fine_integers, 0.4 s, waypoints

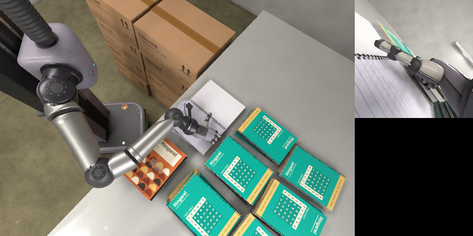R 594 -300 873, 45 -24 -86, 76 -40 51, 25, tips 99 7 51, 17 57 105, 4 34 54, -8 31 49. Camera 416 -447 1575, 5 33 -94, 100 -7 3
59435,-30034,87265,22730,13723,3792,2537,9867,722,5138,1733,5673,10508,429,3366,5377,-843,3119,4925

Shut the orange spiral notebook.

57986,-29115,86349,22928,13827,3642,2565,9870,706,5125,1759,5674,10500,430,3320,5419,-846,3120,4916
